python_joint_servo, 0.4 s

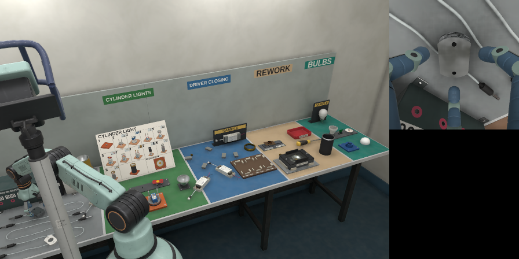R joints -42 62 52 -6 61 -58, 481 456 42, 1 0 -100, -23 97 -1, 70, tips 0 -43 146, 37 22 147, -37 21 146. Torso joints 278. Base. Camera -834 -16 1082, 83 -26 -49, -33 -94 -5
arm.servo_j([-0.736, 1.082, 0.903, -0.111, 1.057, -1.018])
arm.gripper.move(0.070)
arm.move_thumb(0.000, -0.043, 0.146)
arm.move_index(0.037, 0.022, 0.147)
arm.move_middle(-0.037, 0.021, 0.146)
torso.move(0.278)
base.move(0.000, 0.000, 0.000)

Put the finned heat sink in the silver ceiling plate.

arm.servo_j([-0.733, 1.111, 0.900, -0.113, 1.031, -1.018])
arm.move_middle(-0.037, 0.022, 0.146)
